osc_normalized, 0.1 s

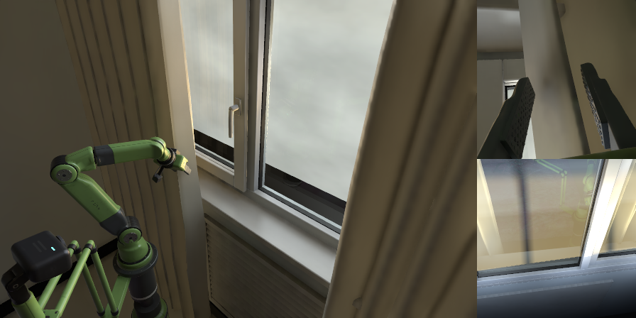R 182 196 1209, 23 59 -78, -93 37 0, 49. Camera 383 -830 1892, 2 85 -52, 100 -2 0

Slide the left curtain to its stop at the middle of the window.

[0.039, -0.041, 0.000, 0.000, 0.000, -0.021, 0.25]
